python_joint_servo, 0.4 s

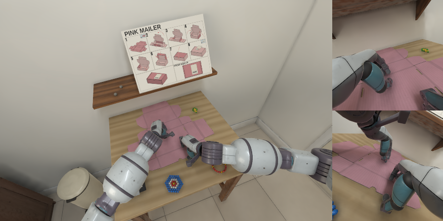R joints 70 39 -63 120 16 -76 70, 675 -43 786, 13 13 -98, 99 2 13, 32, tips 24 21 135, 25 93 135, 9 54 93. L joints 77 34 -60 97 27 -53 67, 835 22 802, 17 -37 -91, -98 -1 -18, 18, tips 25 -43 150, 30 -81 154, 6 -83 152. Torso joints 411. Base. Camera 293 122 1551, 68 -16 -71, -33 -94 -11
right.servo_j([1.221, 0.686, -1.095, 2.086, 0.284, -1.327, 1.219])
right.gripper.move(0.032)
right.move_thumb(0.024, 0.021, 0.135)
right.move_index(0.025, 0.093, 0.135)
right.move_middle(0.009, 0.054, 0.093)
left.servo_j([1.340, 0.592, -1.051, 1.697, 0.472, -0.926, 1.165])
left.gripper.move(0.018)
left.move_thumb(0.025, -0.043, 0.150)
left.move_index(0.030, -0.081, 0.154)
left.move_middle(0.006, -0.083, 0.152)
torso.move(0.411)
base.move(0.000, 0.000, 0.000)

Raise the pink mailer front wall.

right.servo_j([1.232, 0.678, -1.088, 2.073, 0.290, -1.326, 1.212])
right.gripper.move(0.016)
right.move_thumb(0.025, 0.029, 0.130)
right.move_index(0.024, 0.093, 0.135)
left.servo_j([1.329, 0.582, -1.061, 1.661, 0.488, -0.912, 1.159])
left.gripper.move(0.030)
left.move_thumb(0.022, -0.031, 0.153)
left.move_middle(0.005, -0.083, 0.154)
